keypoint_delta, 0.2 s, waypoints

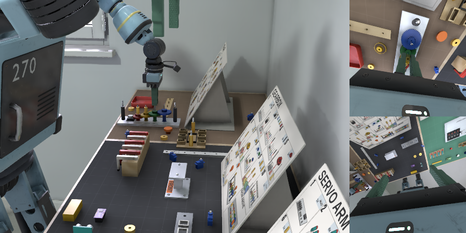R -16 122 857, 0 100 0, -24 0 -97, 110. L -76 508 1532, -1 100 0, -10 0 -100, 12. Base. Camera 600, 0 35 94, 100 0 0

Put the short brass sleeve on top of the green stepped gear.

R500500500 L499504499501500512499500489
